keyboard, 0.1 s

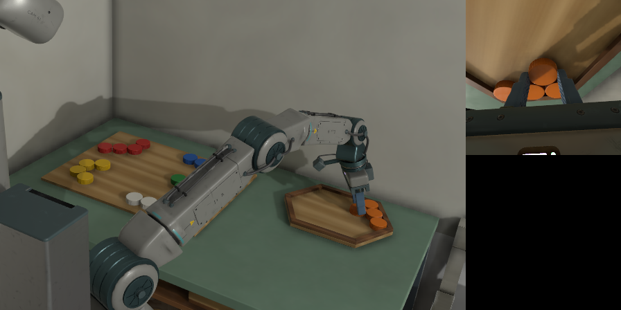R 405 865 1432, 29 96 3, -6 -1 100, 40. Base. Camera 901, 4 46 89, 100 -8 0

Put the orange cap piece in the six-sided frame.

> z10
